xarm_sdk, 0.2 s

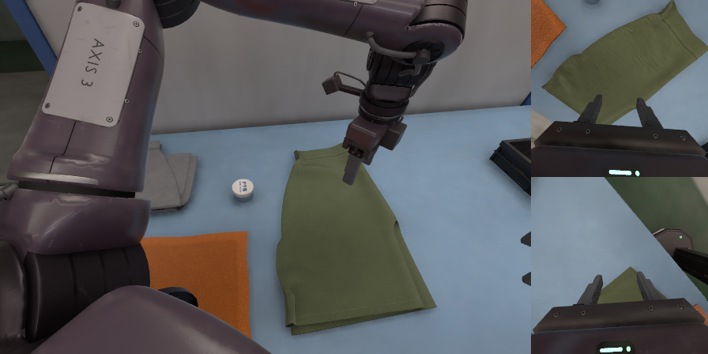R 497 -129 182, 0 1 -100, -99 -12 0, 61. L 511 149 180, 1 1 -100, 100 -2 1, 62. Base. Head 40 46. Camera 118 52 531, 53 45 -72, 64 -77 0
right.set_servo_cartesian([497.4, -129.0, 182.2, -180.0, 0.3, -82.9])
right.set_gripper_position(473)
left.set_servo_cartesian([510.9, 148.8, 180.2, 179.7, -0.8, 88.7])
left.set_gripper_position(477)
base.move(0.0, 0.0, 0.0)
head.move(40.0, 45.8)

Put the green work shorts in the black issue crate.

right.set_servo_cartesian([501.9, -125.0, 182.6, -180.0, 0.3, -87.9])
right.set_gripper_position(504)
left.set_servo_cartesian([503.5, 137.6, 181.5, 179.8, 0.0, 89.7])
left.set_gripper_position(500)
base.move(0.1, -0.2, 0.0)
